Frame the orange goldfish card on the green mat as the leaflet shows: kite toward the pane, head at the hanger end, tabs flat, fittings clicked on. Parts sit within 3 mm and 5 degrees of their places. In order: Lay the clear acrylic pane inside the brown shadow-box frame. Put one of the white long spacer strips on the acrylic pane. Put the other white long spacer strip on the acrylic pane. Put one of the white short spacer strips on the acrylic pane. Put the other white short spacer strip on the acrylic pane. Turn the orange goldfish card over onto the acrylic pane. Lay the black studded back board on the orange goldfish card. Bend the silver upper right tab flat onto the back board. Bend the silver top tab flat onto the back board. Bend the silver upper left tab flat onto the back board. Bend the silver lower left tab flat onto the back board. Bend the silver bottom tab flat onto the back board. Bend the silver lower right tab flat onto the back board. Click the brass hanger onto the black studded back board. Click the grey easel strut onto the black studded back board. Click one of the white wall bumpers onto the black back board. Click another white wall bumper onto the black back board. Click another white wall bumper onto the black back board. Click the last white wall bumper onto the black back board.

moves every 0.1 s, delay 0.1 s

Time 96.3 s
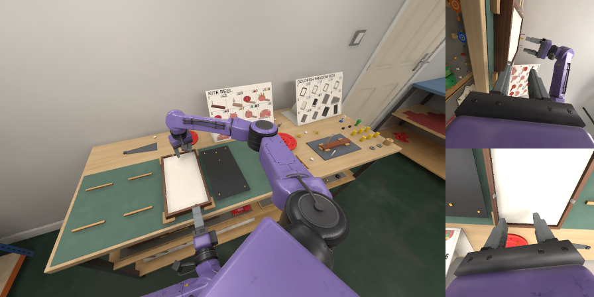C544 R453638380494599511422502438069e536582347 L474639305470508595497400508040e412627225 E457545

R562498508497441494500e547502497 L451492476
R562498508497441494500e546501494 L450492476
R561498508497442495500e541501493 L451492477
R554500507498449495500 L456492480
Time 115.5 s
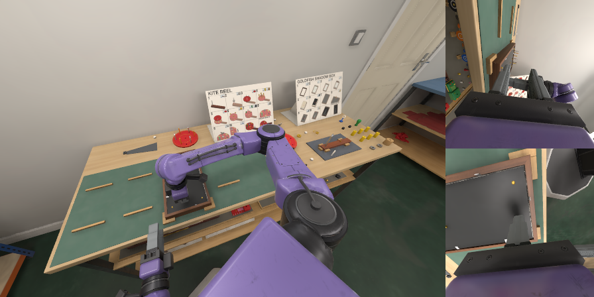C544 R464643317499600500533501405000e541586347 L445634290470508595497400508040e388610202 E457545

R530511486
R512512501
R501508513e504505498
R494503521e502505499
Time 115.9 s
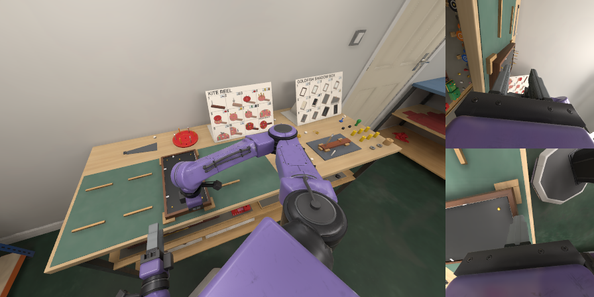C544 R474646314499600500533500405000e551586346 L445634290470508595497400508040e388610202 E457545

R493502523
R494504517
R497507508
R499506502
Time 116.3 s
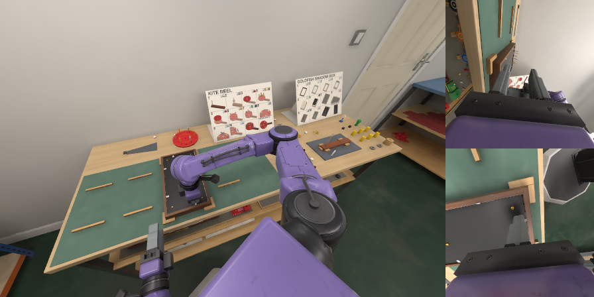C545 R471647320500600499533500405000e552587346 L445634290470508595497400508040e388610202 E457545

R500503500
R500493500
R501485502
R508484513
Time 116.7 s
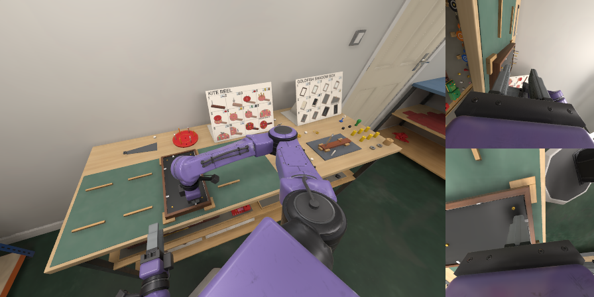C544 R471647320500600500533500405000e551587346 L445634290470508595497400508040e388610202 E457545

R516489526
R527494543
R533498553e543495489
R529504547
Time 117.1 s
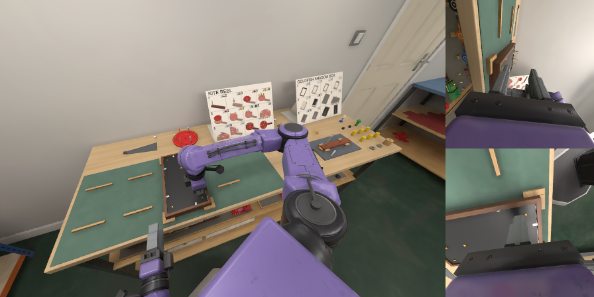C544 R477643330500600500533500405000e558584345 L445634290470508595497400508040e388610202 E457545

R519511532
R500511513
R485507500
R475502492
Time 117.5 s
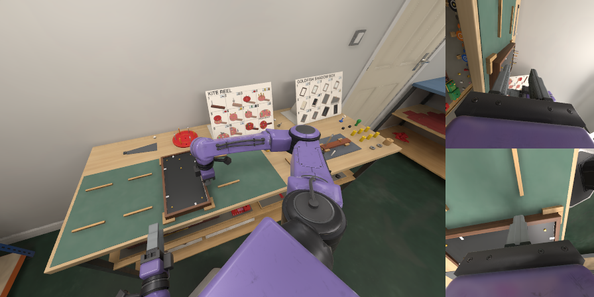C544 R483646340500600499533499405000e566584342 L445634290470508595497400508040e388610202 E457545

R473501490
R480504493
R489507496
R497507499
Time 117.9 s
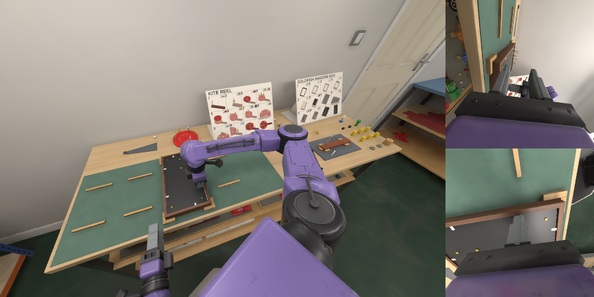C544 R475647338500600500533500405000e558585345 L445634290470508595497400508040e388610202 E457545

R500502499
R500493500
R500485500e502498500
R500484500
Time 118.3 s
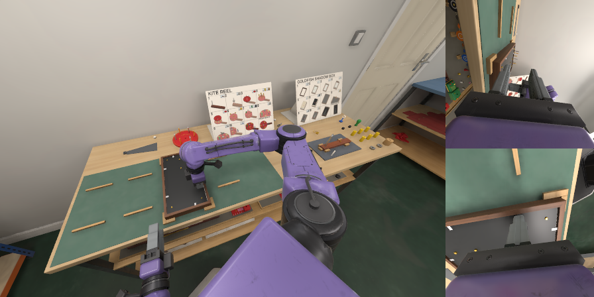C544 R474647337500600500533500405000e557585345 L445634290470508595497400508040e388610202 E457545

hold
R500497500
hold
hold
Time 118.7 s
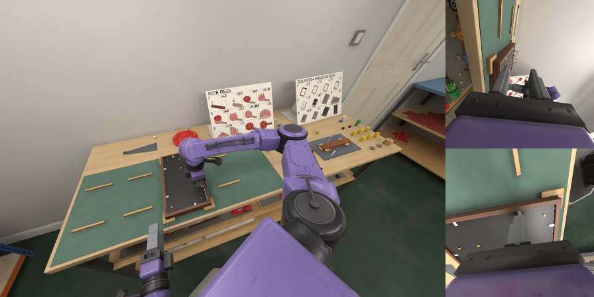C544 R474644337500600500533500405000e558585345 L445634290470508595497400508040e388610202 E457545

hold
R500486500
R503472502500501500540
R514461512500505500540
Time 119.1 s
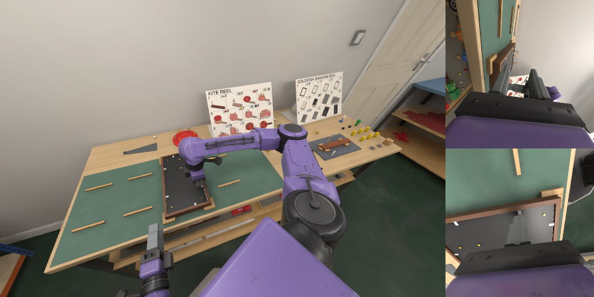C544 R474642337500600500532500405000e558585345 L445634290470508595497400508040e388610202 E457545

R528461523500510500540
R545471535500516500533
R557483542500520500500
R566492544500523500500
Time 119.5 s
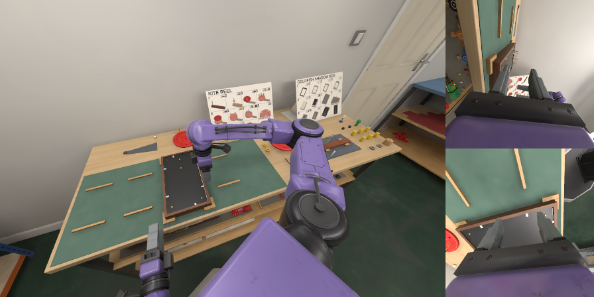C544 R482631344500600500523500403070e566578343 L445634290470508595497400508040e388610202 E457545

R570495542500524499500
R573495538500524499500
R575495535500524499500
R577495532500524499500
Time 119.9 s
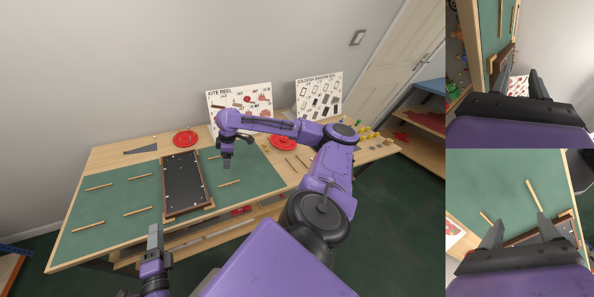C544 R507628359499600500493500400069e585576333 L445634290470508595497400508040e388610202 E457545

R578495531500525499500e538494460 Le499500500
R578496529500525499500
R578495529500524499500
R578495526500524499500
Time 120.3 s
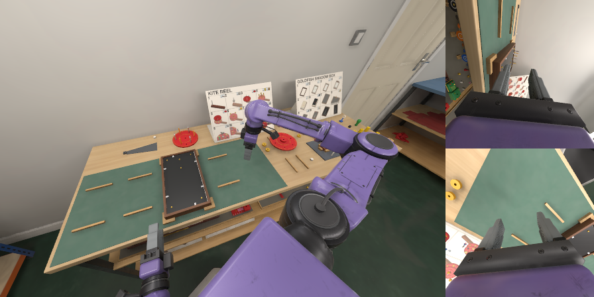C544 R533627370499600500465500406069e599574319 L445634290470508595497400508040e388610202 E457545

R579495523500524500500
R581495516500524500500
R582494509500524500500
R582494502500524499500
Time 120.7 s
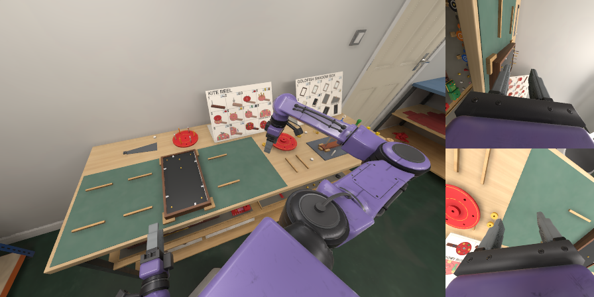C545 R560625377499600500440499420069e606573308 L445633290470508595497400508040e388610202 E457545

R582494498500524499500
R582494496500524499500
R582494495500524499500
R581493494500524499500
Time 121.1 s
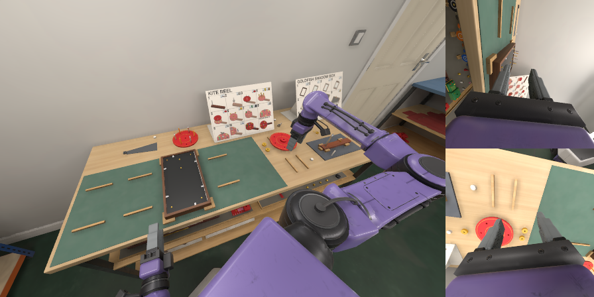C544 R588623377499600500420499440069e610572297 L445633290470508595497400508040e388610202 E457545

R581493494500524499500
R581493494500524499500
R579494495501523499500
R568495496501520499500
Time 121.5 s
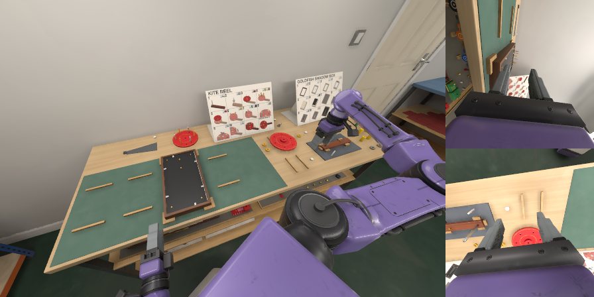C544 R613621375499600500408499461069e612570291 L445633290470508595497400508040e388610202 E457545

R553496497500515499500
R532498498500509499500
hold
hold
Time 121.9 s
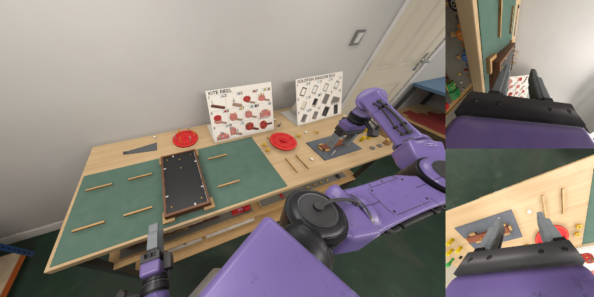C544 R633619373499600500402499481069e611570292 L445633290470508595497400508040e388610202 E457545

hold
hold
B500500502
B500500507
B500500515
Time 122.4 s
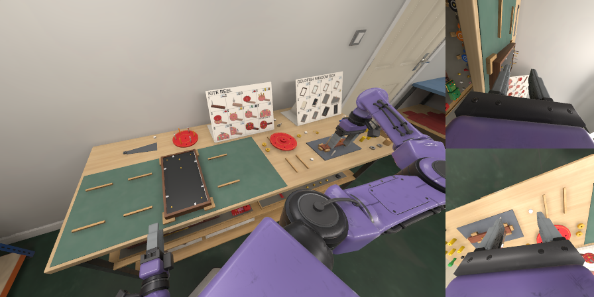C544 R633619373500600500402500481069e612570292 L445633290470508595497400508040e388610202 E457545

B500500524
R498499501 B500500533
L499500499 B500500540
B500500547
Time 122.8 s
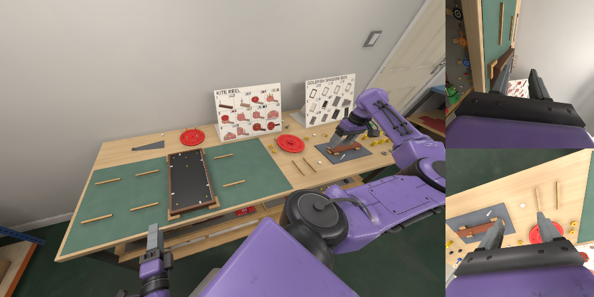C544 R633619373500600500402500481069e610570294 L445633290470508595497400508040e388610200 E457545

B500500553
R499500500 B500500560
L499500500 B500500566
R499500501 B500500571
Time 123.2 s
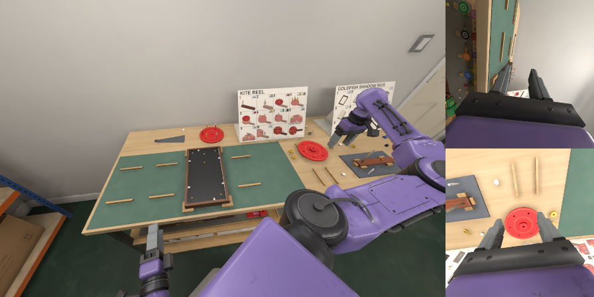C544 R633619373500600500402500481069e611570292 L444633290470508595497400508040e388610202 E457545

B500500575
B500500579
R499499500 B500500582
B500500584
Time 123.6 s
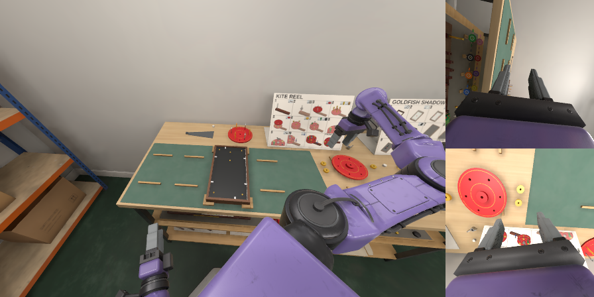C545 R633619374500600500402500481069e609570296 L444633290470508595497400508040e388610198 E457545

B500500585
L500500499 B500500586
B500500586
B500500585
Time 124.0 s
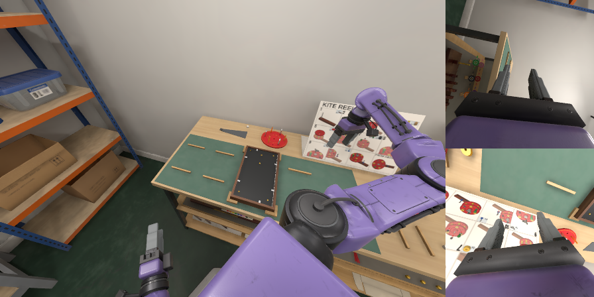C545 R633619374500600500402500481069e609570296 L444633290470508595497400508040e388610198 E457545

B500500583
B500500580
B500500576
B500500572
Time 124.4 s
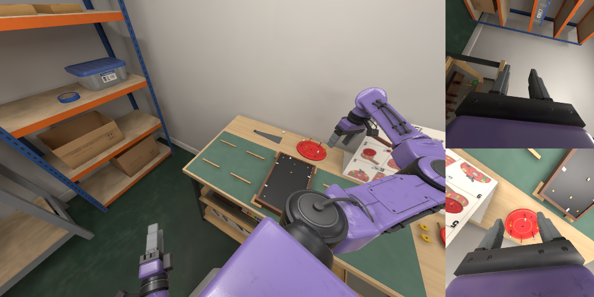C545 R633619374500600500402500481069e611570293 L444634290470508595497400508040e388610202 E457545

B500500568
B500500562
R501500499 B500500556
B500500549
